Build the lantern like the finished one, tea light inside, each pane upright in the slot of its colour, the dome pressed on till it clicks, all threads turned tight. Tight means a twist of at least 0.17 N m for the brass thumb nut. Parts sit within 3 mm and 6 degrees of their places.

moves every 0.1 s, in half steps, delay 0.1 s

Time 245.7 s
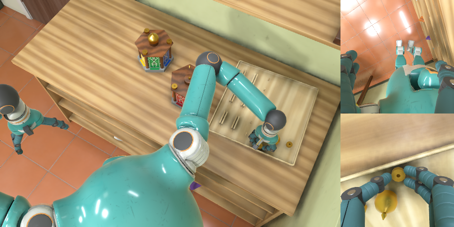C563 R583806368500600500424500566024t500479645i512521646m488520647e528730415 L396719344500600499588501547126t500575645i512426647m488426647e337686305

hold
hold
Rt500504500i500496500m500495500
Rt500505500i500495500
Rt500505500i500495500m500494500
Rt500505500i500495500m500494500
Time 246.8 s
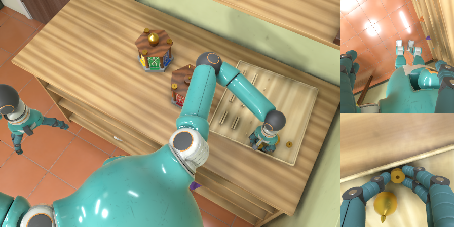C563 R583807368500600500424500566016t500482645i512516646m488515647e528730415 L396719344500600499588501547126t500575645i512426647m488426647e337686305

R500480500t500515494
R498462501500496500500
R487456514500476500500
R475456528500452500500
R462460545500434500500
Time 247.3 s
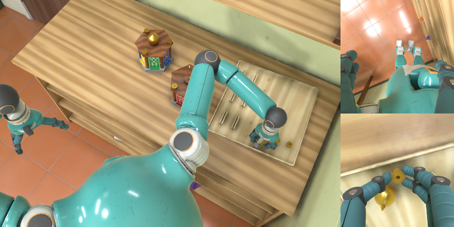C563 R581798371500600500414500551015t500483645i512516646m488514646e522727416 L396719344500600499588501547126t500575645i512426647m488426647e337686305

R452464556498424501500
R447468561498420501500
R446468562500420500500
R447468561500422500500e414474495
R447468561500422500500
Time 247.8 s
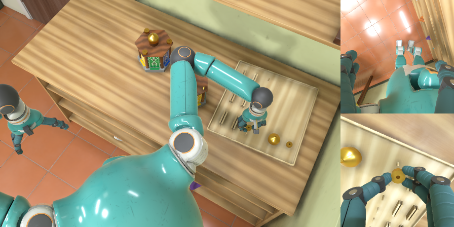C563 R567789387501600500402500480015t500483645i512516646m488514646e498723417 L396719344500600499588501547126t500575645i512426647m488426647e337686305

R447468561501422502500
R447468561501420502500
R447468561500420500500
R446468562500422500500
R446468562498422501500
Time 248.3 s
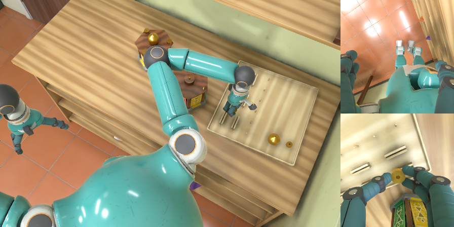C563 R553780402501600500436500423015t500483645i512516646m488514646e477717411 L396719344500600499588501547126t500575645i512426647m488426647e337686305

R447468561498420501500
R447468561501420502500
R447468561501422502500
R447468561500422500500e462472471
R446470562500422500500e465472472
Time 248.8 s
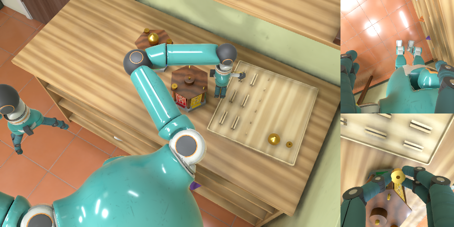C563 R539772418500600500506500400015t500483645i512516646m488514646e464711403 L396719344500600499588501547126t500575645i512426647m488426647e337686305

R444476563501422502500
R444486563501420502500
R445490564500420500500
R441496566500420500500
R443500565501422502500
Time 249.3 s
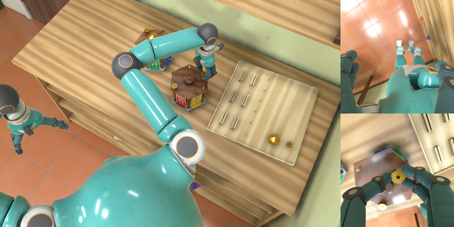C563 R522767437500600500578499437015t500483645i512516646m488514646e458707398 L396719344500600499588501547126t500575645i512426647m488426647e337686305

R446506562501426502500
R459512545501442502500
R474514527501462502500
R491508512502484499500
R499502503502496499500
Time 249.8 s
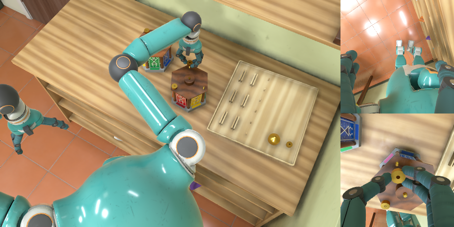C563 R512769448500600500598500478015t500483645i512516646m488514646e457709397 L396719344500600499588501547126t500575645i512426647m488426647e337686305

hold
hold
Ri500488496
R502504503
R503506505
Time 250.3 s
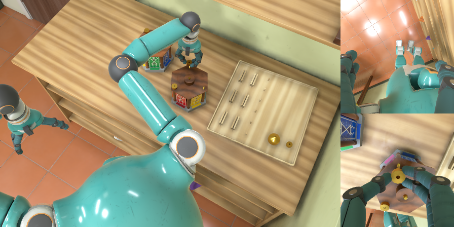C563 R513769448500600500598500478015t500483645i512516646m488514646e457709397 L396719344500600499588501547126t500575645i512426647m488426647e337686305

R504508507
R504508507
R502510503
R501510502
R500510500
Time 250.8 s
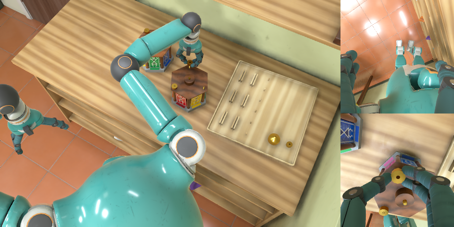C563 R514772449500600500598500478015t500483645i512516646m488514646e458710399 L396719344500600499588501547126t500575645i512426647m488426647e337686305

R500510500
R500512500
R500512500
R500510500
R500508500
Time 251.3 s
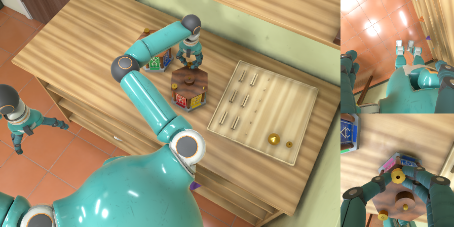C563 R513775449500600500598500478015t500483645i512516646m488514646e458712399 L396719344500600499588501547126t500575645i512426647m488426647e337686305

R500506500
hold
hold
R501500502499544503500
R501500502499588503500e504502502
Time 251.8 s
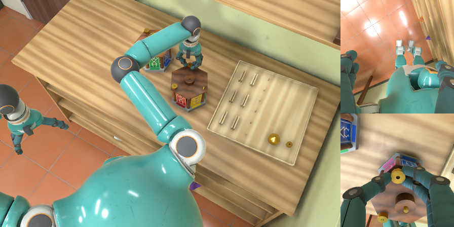C563 R513775449499600500590501457015t500483645i512515646m488515646e458713399 L396719344500600499588501547126t500575645i512426647m488426647e337686305

R503500501500606500500
R503500501499608498500
R503500501498608501500
R503500501500608500500
R503500498500608500500
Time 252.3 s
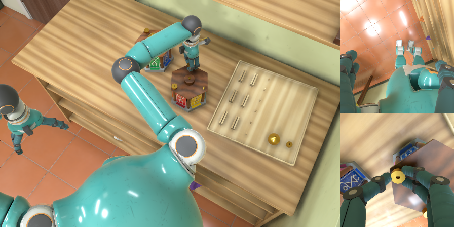C563 R514775449500600500522500403015t500483645i512515646m488515646e458715400 L396719344500600499588501547126t500575645i512426647m488426647e337686305

R503500498500606500500
R503500498498606501500
R503500498498608501500
R502500496500608500500e500502500
R502500496500608500500
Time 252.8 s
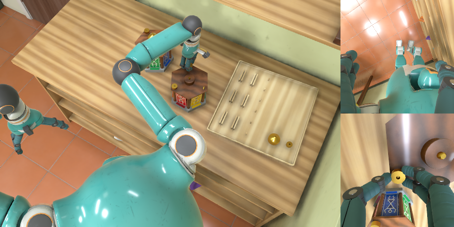C563 R514775449500600501423500436015t500483645i512515646m488515646e458717400 L396719344500600499588501547126t500575645i512426647m488426647e337685305

R502500496498608501500
R500500496497608499500
R500500496497608499500
R500500496500606500500
R500500496500606500500
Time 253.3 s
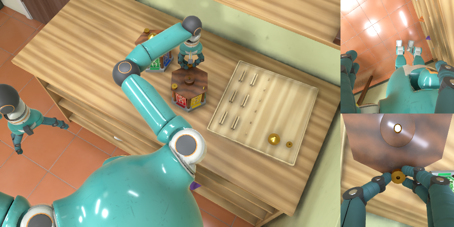C563 R514775449500600501405500530015t500483645i512515646m488515646e457720400 L396719344500600499588501547126t500575645i512426647m488426647e337685305

R498500497498608501500
R498500497498608501500
R498500497498608501500
R498500497500608500500e497500499
R497500499500608500500
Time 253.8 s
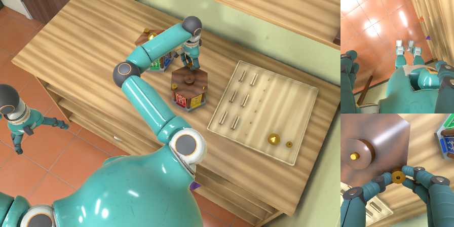C563 R514775449500600500465499594015t500483645i512516646m488515646e457721400 L396719344500600499588501547126t500575645i512426647m488426647e337686305

R497500499498608501500
R497500499498606501500
R497500499498606501500
R498500501500600500500
R498500501500564500500
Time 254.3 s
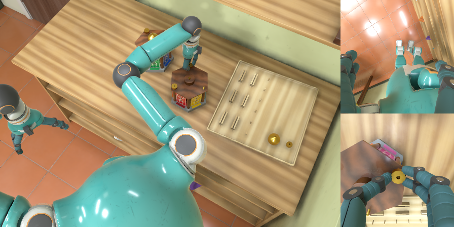C563 R514776449500600500563500578015t500483645i512515646m488515646e457723400 L396719344500600499588501547126t500575645i512426647m488426647e337686305

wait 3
Rt500507498i500494498m500495499
R500500500t500499500i500499500m500499500
Rt500498500i500501500m500501500
Rt500497500i500503500m500503500
hold
hold
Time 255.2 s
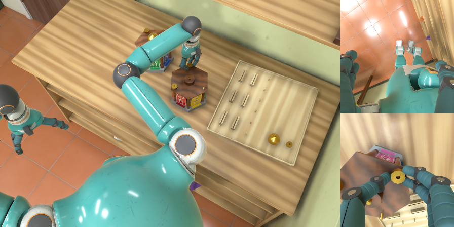C563 R513776449499600500566500575021t500480645i512519647m488518647e457723400 L396719344500600499588501547126t500575645i512426647m488426647e337686305

Ri500501500
Ri500502500m500502500
hold
Rt500499500m500502500
R502500499500474500500
R502500499500426500500e503492501
R502500499500394500500
R502498499500384500500
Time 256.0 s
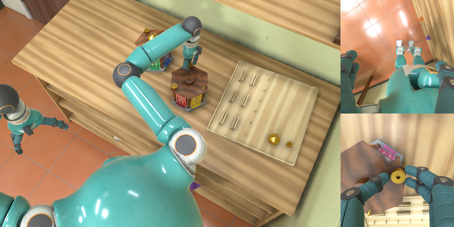C563 R514775449499600500515500599025t500478645i512521647m488520647e457722400 L396719344500600499588501547126t500575645i512426647m488426647e337685305

R502500499500382500500
R500500500502380499500e499490498
R500500500502380499500
R501498502500380500500
R501500502500380500500
